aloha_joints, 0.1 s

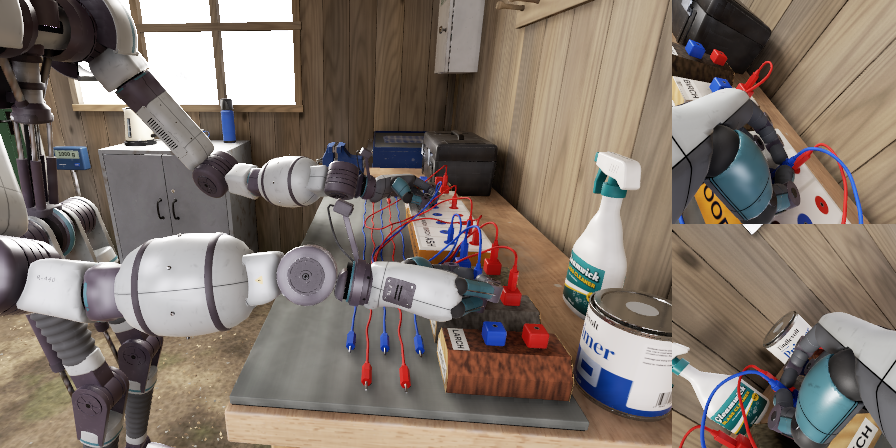R joints 31 25 -14 75 7 -16 103, 902 -334 98, 77 60 -21, 61 -79 1, 0, tips 28 46 135, 29 71 136, 9 56 79. L joints 37 15 -31 78 -31 -44 137, 908 134 82, 83 -44 -34, -47 -88 -1, 0, tips 28 -46 134, 28 -70 135, 8 -56 78. Torso joints 567. Base. Camera 741 -882 377, -9 94 -33, 100 9 0
[0.642, 0.255, -0.543, 1.369, -0.542, -0.760, 2.394, 0.00, 0.028, -0.046, 0.134, 0.028, -0.070, 0.135, 0.008, -0.056, 0.078, 0.549, 0.435, -0.239, 1.314, 0.125, -0.276, 1.805, 0.00, 0.028, 0.046, 0.135, 0.029, 0.071, 0.136, 0.009, 0.056, 0.079, 0.567, 0.000, 0.000, 0.000]

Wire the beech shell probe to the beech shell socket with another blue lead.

[0.645, 0.250, -0.535, 1.371, -0.538, -0.757, 2.398, 0.00, 0.027, -0.069, 0.119, 0.031, -0.049, 0.121, 0.009, -0.056, 0.078, 0.559, 0.432, -0.239, 1.303, 0.125, -0.272, 1.802, 0.00, 0.028, 0.069, 0.120, 0.031, 0.050, 0.121, 0.009, 0.056, 0.078, 0.565, 0.000, 0.000, 0.000]
